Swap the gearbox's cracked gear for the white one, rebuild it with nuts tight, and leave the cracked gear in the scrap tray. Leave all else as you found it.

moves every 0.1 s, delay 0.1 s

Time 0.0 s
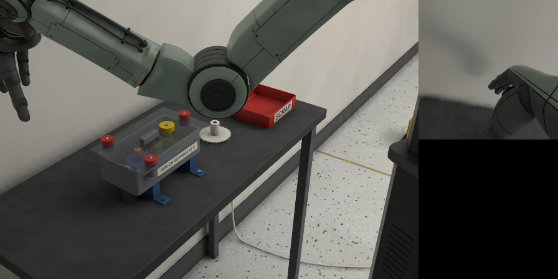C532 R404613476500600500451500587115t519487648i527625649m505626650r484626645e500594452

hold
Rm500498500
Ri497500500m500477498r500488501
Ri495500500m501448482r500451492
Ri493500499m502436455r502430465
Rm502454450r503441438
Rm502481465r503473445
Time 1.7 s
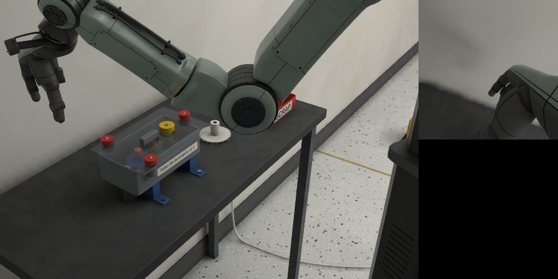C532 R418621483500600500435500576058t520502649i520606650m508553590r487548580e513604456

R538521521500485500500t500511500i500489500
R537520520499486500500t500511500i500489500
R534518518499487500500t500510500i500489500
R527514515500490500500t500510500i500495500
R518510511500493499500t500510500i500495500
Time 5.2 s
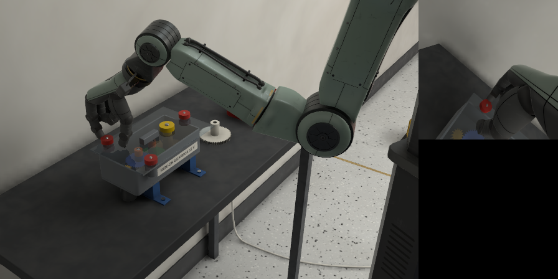C532 R442646491500600500414500551025t519527648i519590651m508552590r486548580e549618457

R513500482i501493499
R520500494i500494499
R519500508
R514501518i499499500
R509501523
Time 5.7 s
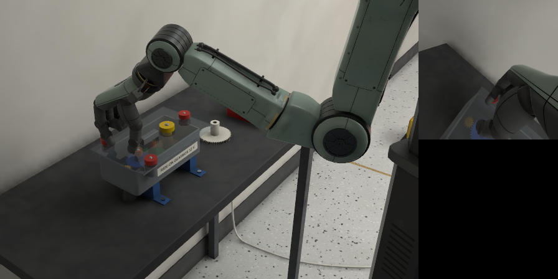C532 R450646489500600500414500550020t519527648i521580649m508552590r486548580e555619455

R500500522i498505501
R488500517i498506501
R482500505i499503500
R481500491
R486500482
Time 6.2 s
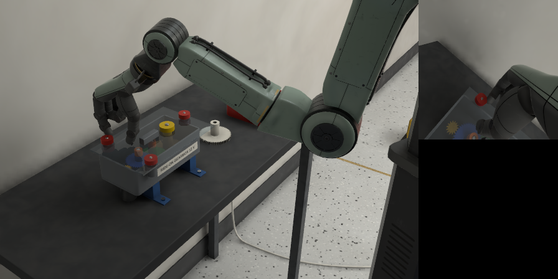C532 R446646497500600500414500551023t519527649i519586650m508553590r486548580e551618458

R490500477i500497500
R501500478i501494500
R514500483i501492499
R520500494
R519500508i500493499
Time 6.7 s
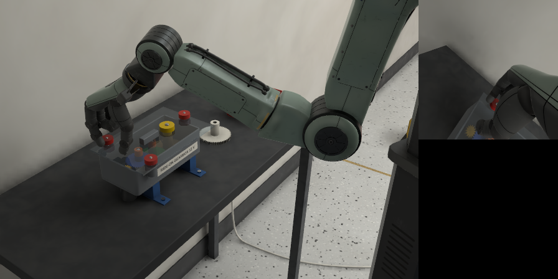C532 R447646487500600500414500550022t519527648i521584650m508552590r486548580e554619455

R515500518
R510500523
R500501522i498504501
R488500516i499504501
R482499505i499505501
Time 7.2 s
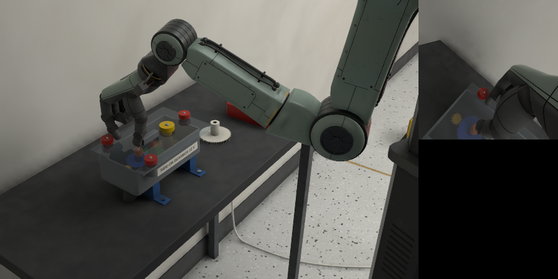C532 R449646497500600500414500551020t519527649i520581650m508552590r486548580e553619457

R482500492i499504500
R485500482i499504500
R490500476
R501500477i500495499
R514500482i501493499
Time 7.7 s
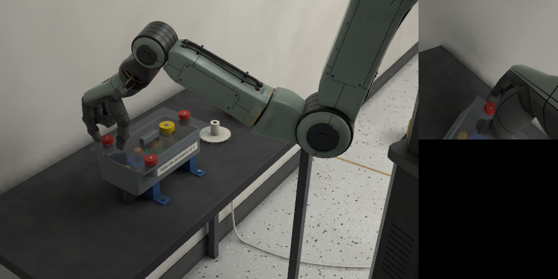C532 R442646490500600500414500551025t519528648i519590650m508552590r486548580e549618457

R520500494i501494499
R519500509i500494499
R515500519
R510500523
R500501522
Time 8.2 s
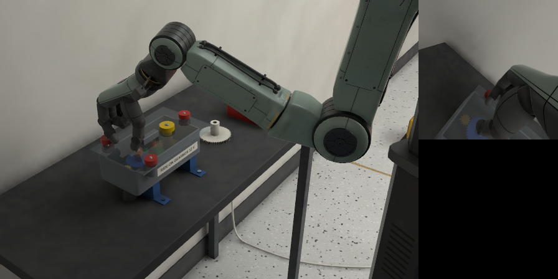C532 R451646491500600500414500550019t519527648i521579649m508552590r486548580e556619455

R488501517i499505501
R478500507i499504501
R472500497i499504501
R478499494i499503501
R490499496i500501500
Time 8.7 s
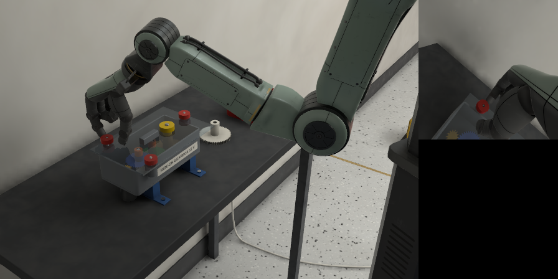C532 R441646496500600500414500551022t519527649i519585650m508552590r486548580e546617459

Ri500499500
hold
hold
hold
R509500503
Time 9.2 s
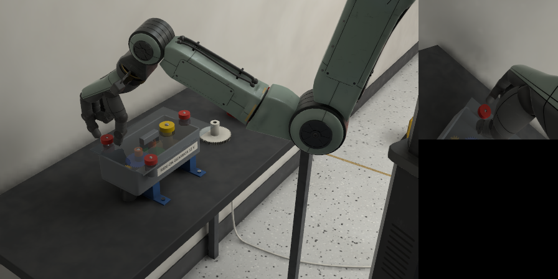C532 R440646496500600500414500551022t519527648i520585650m508552590r486548580e546617459

R516500505
R510500498
R499500489
R494501481
R495501477i501495499
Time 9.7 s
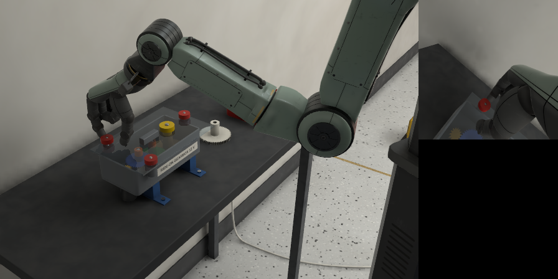C532 R444646494499600500414499551025t519527648i519590651m508552590r486548580e549618458

R506500479i501492498
R517500486i501492498
R520500500i500494499
R518500513
R512500521i499501501
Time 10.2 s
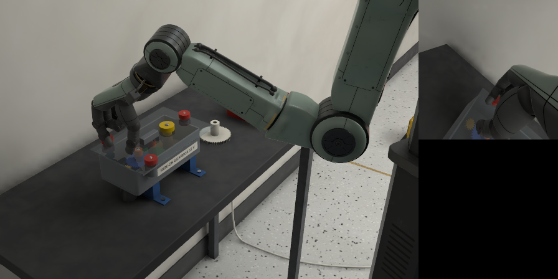C532 R449646488500600500414499550020t519527648i521581649m508552590r486548580e555619455

R505501522i499504501
R494500518i499506501
R484500512
R481500499
R483500487i499502500
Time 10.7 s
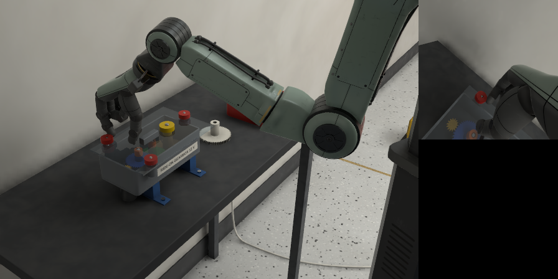C532 R447646497500600500414500551021t519528649i520584650m508553590r486548580e552619458

R487499479
R494500476i500497500
R506500479i501494500
R517500486i501492500
R520500500
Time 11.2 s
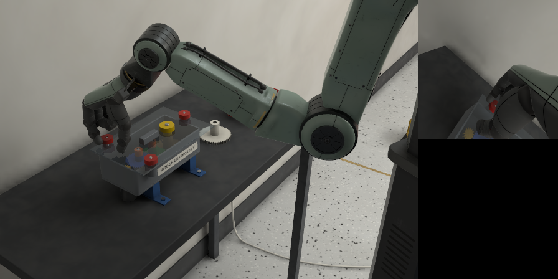C532 R446646487500600500414500551024t519527648i520588651m508552590r486548580e552619456

R518501512i500493499
R513501521
R507500523i498502500
R495500520i498505500
R483500513i499504500
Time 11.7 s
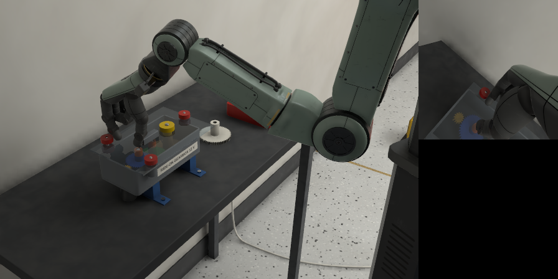C532 R451646495500600500414500551020t519527649i520581650m508552590r486548580e556619456

R475498503i499505500
R473497495i499504501
R482498494
hold
Ri500499500
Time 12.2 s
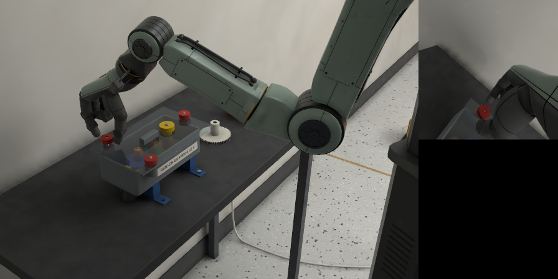C532 R440645496500600500414500551022t519528648i519586650m508553590r486548580e546617459

hold
hold
hold
R499501500t500503500i500495500
R500502500t500504500i501493500
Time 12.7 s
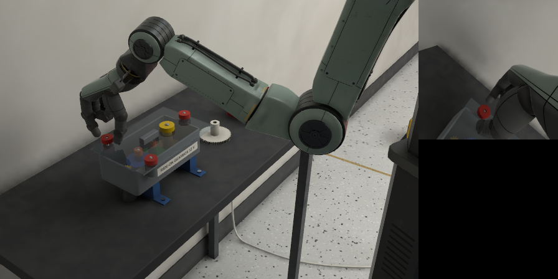C532 R440645496500600500414500551022t519527648i520585650m508552590r486548580e546617459

Rt500504500i501493500
Rt500504500i501493500
Rt500504500i501494500
Rt500504500i500499499
Rt500501500
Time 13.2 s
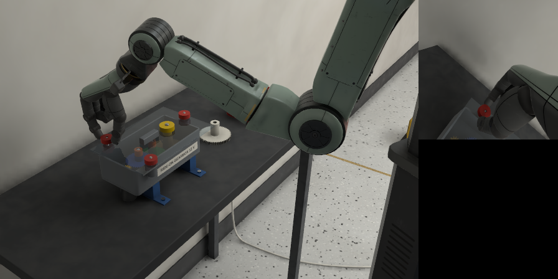C532 R440646496500600500414500551012t519533649i521577651m508552590r486548580e546617459

Rt500503499i501493498m500500499r500500499
Rt500506498i501488498m500500496r500500497
Rt501509498i502486497r500500496
Rm500500496
Rm500500496r500500497
R501499499m500500496r500500497
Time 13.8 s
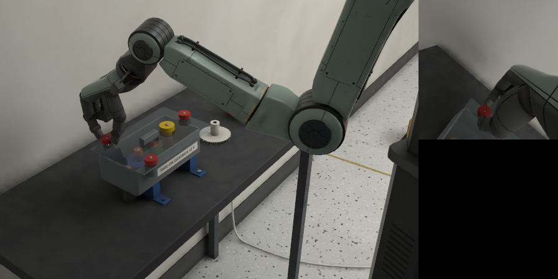C532 R440646496500600500414500551011t520534648i521575650m508553586r487549576e546617459

R501498499m500500496r500500497
R501497499m500500496r500501497
Rm500500496r500501497
R501497500
R501495499m500501497r500501497
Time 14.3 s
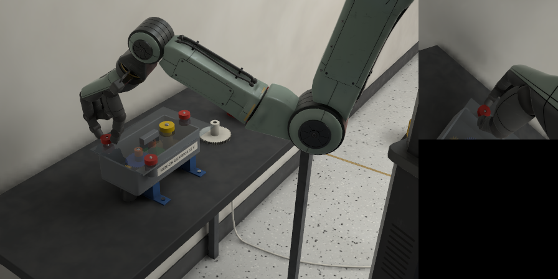C532 R440646496500600500414500551010t520535648i521576650m508553579r486550571e546617459

R500487499
R499480496500499500500
R496483484500495500500r500501499
R491490471500489500500t500502500i500498500
R488500462500485500500t499494502i499508503m500499514r500498512
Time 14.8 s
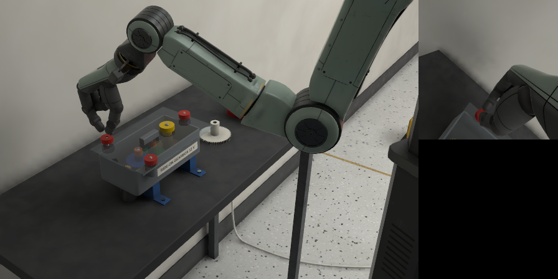C532 R439639491500600500411500546000t521543647i523564647m508554576r486551568e543617459

R492503473500490500500t499497502i499505503r500497512
R498502491t499501501i499502502
Rt500505500i500497500
R500500501500500500500t500506500i501495500
Ri501495500
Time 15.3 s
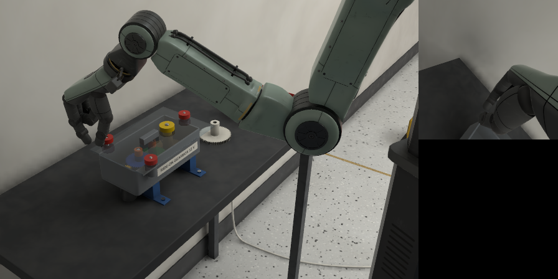C532 R436639482500600500406500535000t520543648i522567650m508553590r486548580e543617458

R500500499t500499500i500499500
Rt500495500i499508500
Rt499491500i498512500
Rt500490500i498514500
Rt500489500i498512500
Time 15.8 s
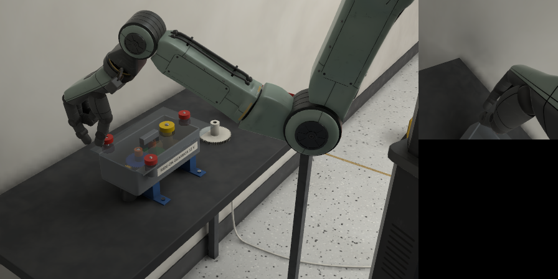C532 R436639482500600501406500535005t519539649i521573650m508553590r486548580e543617458

Rt500491500i499509500
Rt500494500
Ri500503500
hold
hold
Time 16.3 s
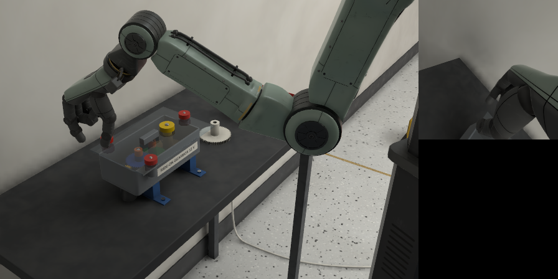C532 R436639482500600501406500535021t519528648i520584650m508553590r486548580e543617458

hold
R501500505500502500500
R504500513500504500500
R507500521500507500500
R508500527499510500500
R508500526499509500500
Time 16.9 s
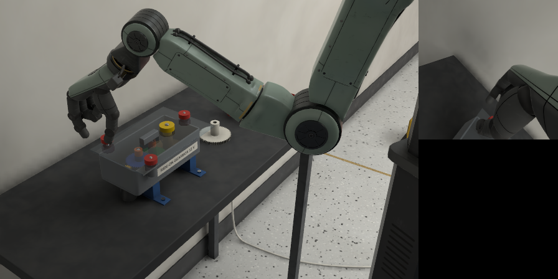C532 R438639489500600500410500543022t519528648i520585650m508553590r486548580e544617459

R506500519500507500500
R503500510501504500500
hold
hold
R500506500
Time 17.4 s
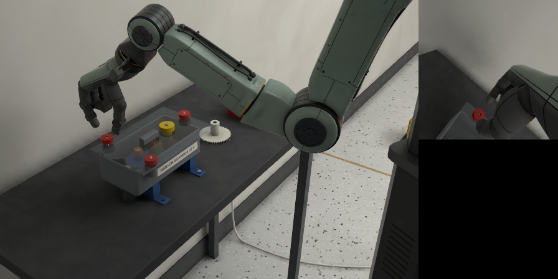C532 R440639496500600500414500551022t519528648i520585650m508553590r486548580e544617460

R500513500
R500515500
R502512501
R509507504500500500500
R515503505
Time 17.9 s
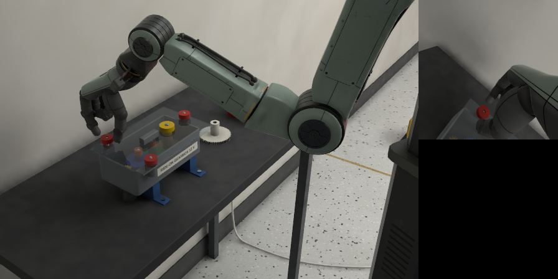C532 R441645496500600500414500551022t519528648i520585650m508553590r486548580e546617459

R509501497
R499500488
R494500481
R495501477i501495499
R506501480i500493499
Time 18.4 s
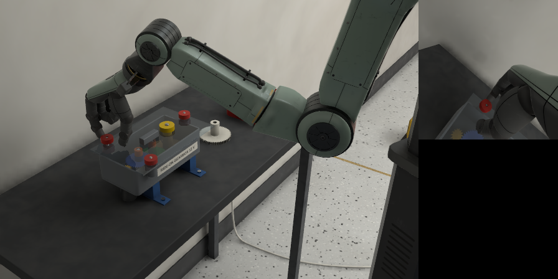C532 R443646493500600500414500551024t519528648i519590651m508553590r486548580e549618458

R517500487i500493499
R520499501
R517500513
R511501520
R505501522i499503500
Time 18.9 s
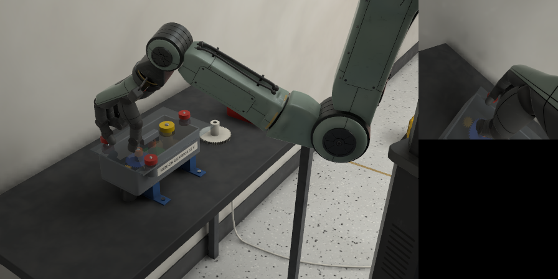C532 R450646489500600500414500550020t519528648i520580649m508553590r486548580e555619455

R494500518i499504501
R484499512i499503500
R476498504i500502500
R473498496
R482498495
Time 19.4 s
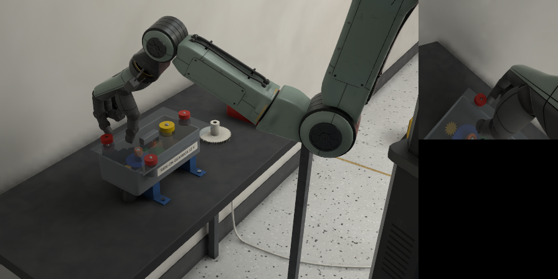C532 R445646497500600500414500551022t519528649i520584650m508553590r486548580e549618459

hold
hold
hold
hold
hold
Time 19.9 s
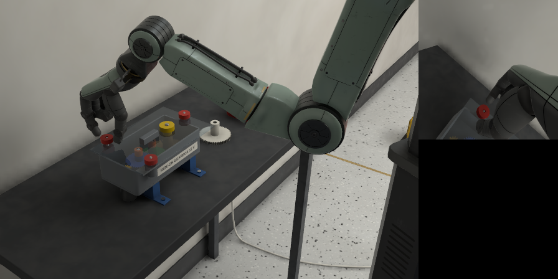C532 R441645496500600500414500551022t519528649i520584650m508553590r486548580e546617459

R500502500t500503500i500498500
R500503500t500505500i500497500
hold
Rt500504500i500497500
Rt500504500i500497500
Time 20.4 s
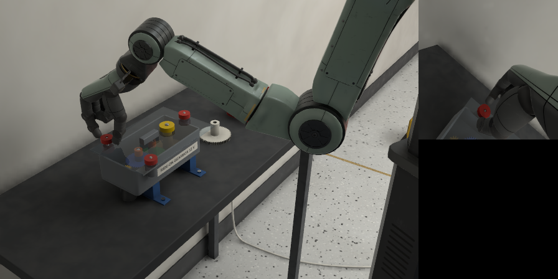C532 R441646496500600500414500551016t519532648i520582650m508553590r486548580e546617459

Ri500497500
Rt500499500i500497500
Ri500497500
Ri500496500
hold
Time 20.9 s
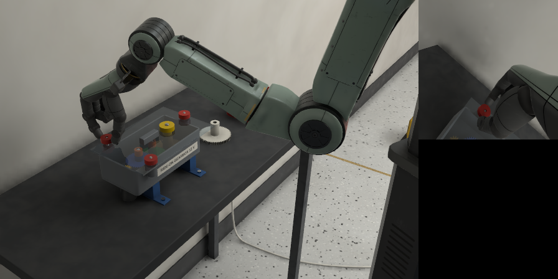C532 R440646496500600500414500551013t519533649i520578650m508553590r486548580e546617459

Rt500502500i500499500m500500499
Rt501507499i501496499m500500498r500500498
R501498500t501510498i501492498m500499496r500500496
R501497500
R500498500t500510498i501490497m500500496r500500496
R500499500m500500496r500500497
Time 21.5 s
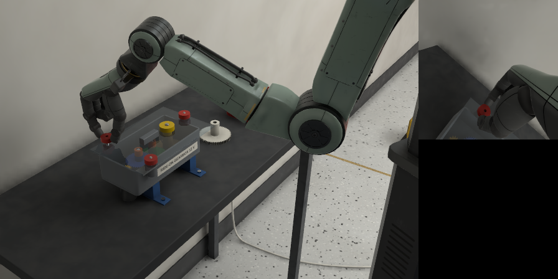C532 R441645496500600500414500551010t520535648i521576650m508552587r486548576e546617459

R500498500m500500496r500500497
R500497500m500500496r500501497
R500490499
R499483496500499500500m500500496r500501497
R495484484500495500500
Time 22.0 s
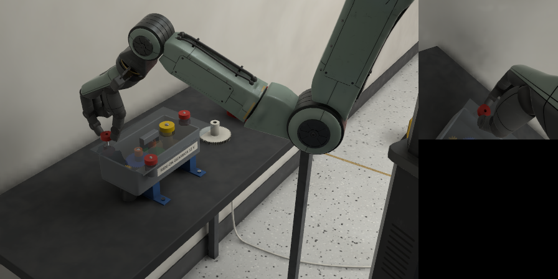C532 R441643496500600500414500551010t520535649i521576650m509553581r486549572e545617459

R491490471500489500500m500500497r500501497
R488499460500485500500
R486508455500483500500m500501498r500501498
R487520457500482500500
R488530462499481500500
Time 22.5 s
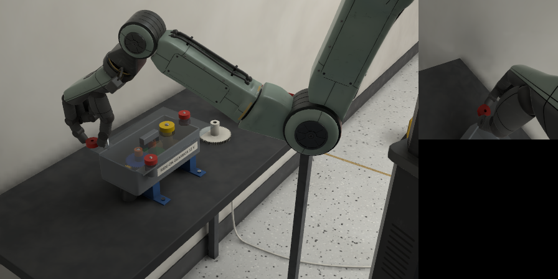C532 R435640479500600501405500531010t520535649i521576650m509553577r486550568e543617457

R490537466499481500500
R490540468499482500500
R491542468499482501500
R491540470499483501500
R494533477499486501500
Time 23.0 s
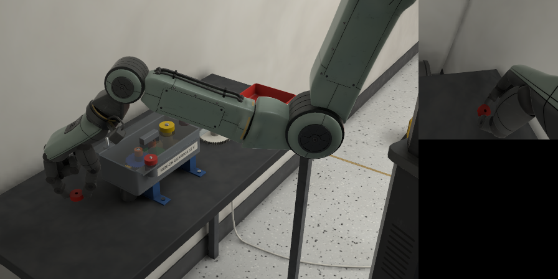C532 R429662458501600500400501492010t520535649i521576650m509553576r486551567e542617455

R496524485499490501500
R498517493
R499512497500499501500
R499510499
R500510500500500500500
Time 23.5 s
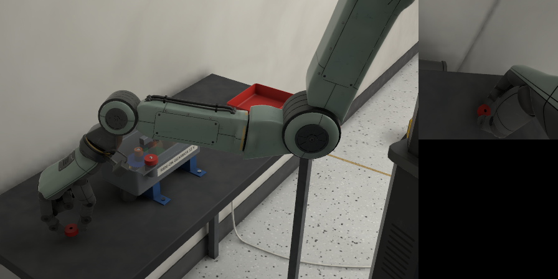C532 R427673452500600500402500480010t520535649i521576650m509553576r486551567e541616454

R500506500
hold
hold
hold
Rt500505499i501495499
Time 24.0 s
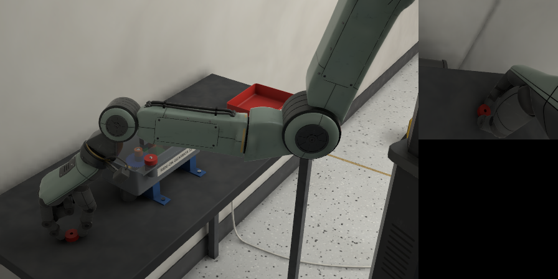C532 R427675451500600500402500480010t520535649i521576650m509553576r486551567e541616454

Rt500501500i500499500
Rt500499500i500501500
hold
Rt500499500i500501500
Rt500499500i500501500
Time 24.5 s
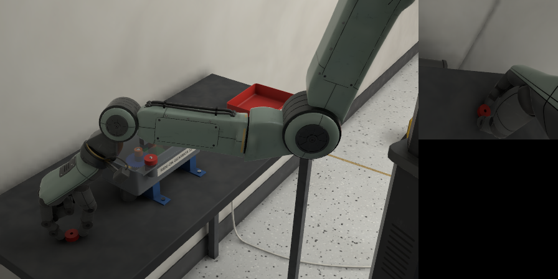C532 R427675451500600500402500480013t519533649i521578650m509553576r486551567e541616454

Rt500495500i499505500m500500501r500500501
Rt500493500i499507500m500499506r500498506
Rm500499507r500499506
Rm499500507r500499507
Rm499500507r500499506
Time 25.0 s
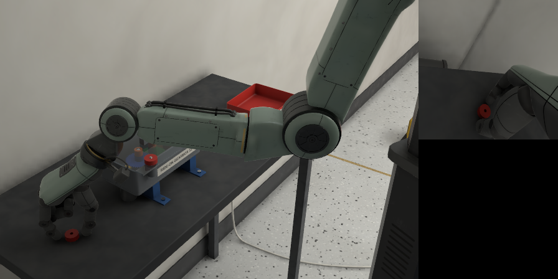C532 R427675451500600500402500480023t519527649i520585650m508552583r486549574e541616454

Rm500500506r500499505
R500496500m500499504r500500503
R500488500m500500502r500500502
R502480501500501500500
R505475504500503500500m500501501
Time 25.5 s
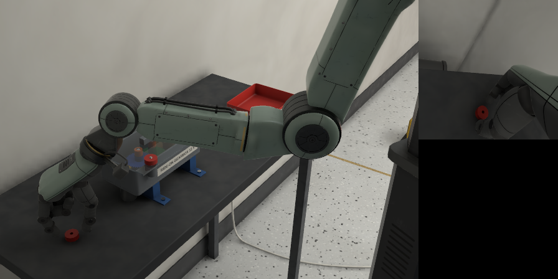C532 R427672452500600500402500480023t519526649i520586650m508552589r486548579e541616454

R511473507500508500500
R518471511500513500500
R522470514500515499500
R523470515500516499500
R523470515500517500500
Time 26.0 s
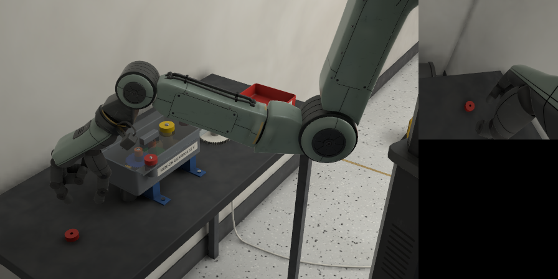C532 R437654458500600500400500504024t519526649i520586650m508552589r487548580e550618454

R523471515500517499500
R524473515500517499500
R525477516500517499500
R527484518501517499500
R530491520501517499500
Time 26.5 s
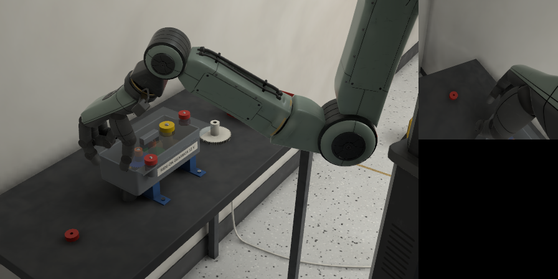C532 R450640467499600500407499536024t519526649i520586650m508552589r487548580e558620453

R531497520500516499500
R530500520500515499500
R525502517501512499500
R518502512501508499500
R510501507500505499500
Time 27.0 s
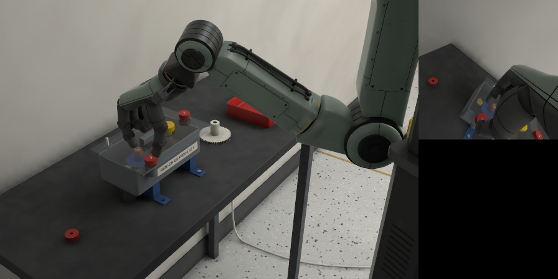C532 R464640476500600500418500557024t519526649i520586650m508552589r487548580e568620452

R504501502
hold
hold
hold
R499507500
R499513500
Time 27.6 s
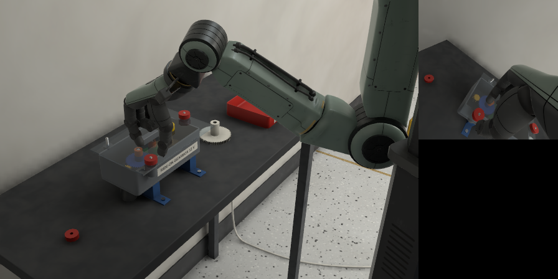C532 R466640477500600500420500559024t519526649i520586650m508552589r487548580e570620451

R500514500
R502512500
R510508502
R516503503
R509500497
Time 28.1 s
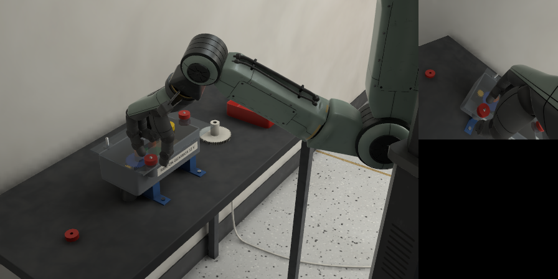C532 R468646477501600500420501559024t519526649i520586650m508552589r487548580e574620451

R498500489
R491500482
R492501478500500500500
R503500479i501492499
R515500486i501493499
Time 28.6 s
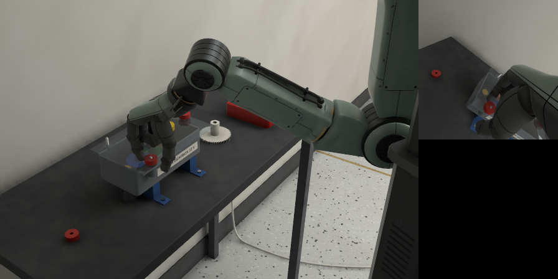C532 R467647471500600500420500560026t519526649i519590650m508553590r487548580e575620451

R520500499i500494499
R520500511
R516500520
R509500523i498503501
R496501520i498505501
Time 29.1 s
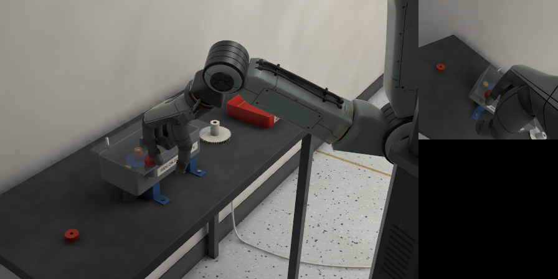C532 R476646471500600500419500559021t519526649i521579649m508553590r487548580e584619450

R485500514i499504501
R481499501
R482499489
R486500482
R492500478i501496499
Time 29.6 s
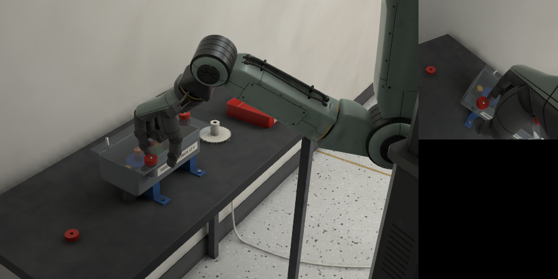C532 R469646475500600500420500560026t519526649i519590651m508553590r487548580e575620451

R503500479
R515500485i501493499
R520500498i500495499
R520500510i500495499
R518500520
